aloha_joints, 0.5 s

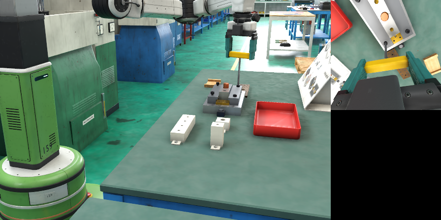R joints -62 82 77 97 -84 -104 76, 789 110 177, 0 0 -100, -94 33 0, 83. Torso joints 388. Base. Camera 911 -1238 398, -28 91 -31, 96 29 -1
[-1.081, 1.435, 1.344, 1.688, -1.461, -1.811, 1.328, 0.88, 0.388, 0.000, 0.000, 0.000]

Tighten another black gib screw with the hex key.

[-1.077, 1.426, 1.339, 1.688, -1.450, -1.817, 2.368, 0.78, 0.388, 0.000, 0.000, 0.000]
